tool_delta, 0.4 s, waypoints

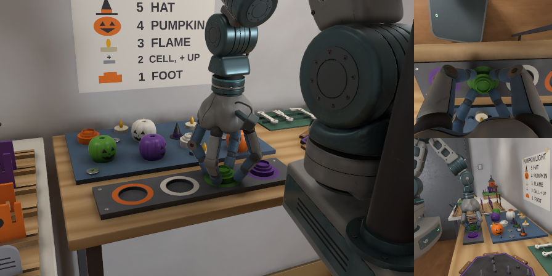R 45 349 678, 0 100 0, -92 0 40, 44, tips 0 -31 156, 32 0 157, 0 32 157, -32 0 156. Camera 377, 2 38 92, 100 -4 0

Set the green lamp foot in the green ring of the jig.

R500500500500500500509t500495500i505500500m500505500r495500500
